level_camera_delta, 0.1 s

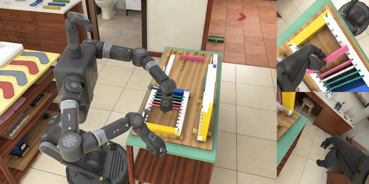R 57 1031 805, 0 100 0, 90 0 -44, 50, tips 15 14 124, 24 79 126, 6 80 126, -10 40 66, -21 39 59. L 133 1075 1190, 13 71 69, 19 -71 68, 2, tips 15 -39 125, 24 -57 125, 6 -56 126, -10 -42 56, -22 -42 51. Base. Camera 1171, -2 63 78, 100 3 0

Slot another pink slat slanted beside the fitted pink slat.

R500500500500500500499t500500500i500500500m500500500r500500500l500500500 L501504503499501501498t502482493i498508497m500508496r500500500l500500500
